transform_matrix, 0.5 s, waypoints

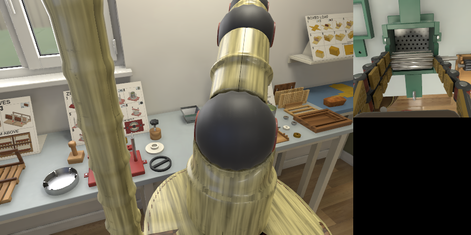R 711 -377 153, 0 0 -100, 8 -100 0, 72. Base. Camera -240 148 690, 86 -17 -48, -22 -98 -4
matrix: 0.997 0.079 0.000 0.711 0.079 -0.997 -0.005 -0.377 -0.001 0.005 -1.000 0.153; gripper: 0.072
base: 0.000 0.000 0.000

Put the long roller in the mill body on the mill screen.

matrix: 0.997 0.083 0.001 0.711 0.083 -0.997 -0.005 -0.377 0.001 0.005 -1.000 0.147; gripper: 0.086
